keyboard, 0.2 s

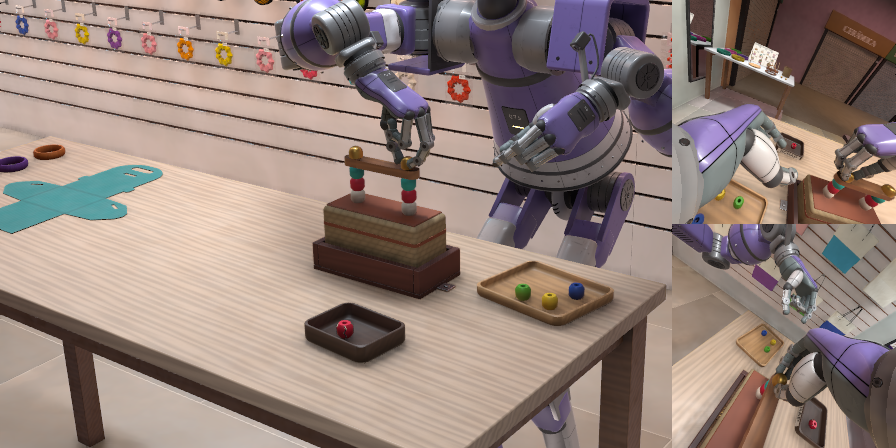R 81 532 1630, 0 100 0, 78 0 -62, 14, tips 15 34 123, 23 63 125, 6 62 124, -10 41 59. L 220 510 1557, -78 57 25, 30 0 95, 22, tips 15 -21 124, 15 -73 125, 6 -43 74, -10 -40 66. Base. Camera 736, -2 36 93, 100 5 0

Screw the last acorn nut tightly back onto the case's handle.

R> e11 x14 thumb 0 1 -1 index 0 -1 0 middle 0 -1 0 ring 0 1 -1
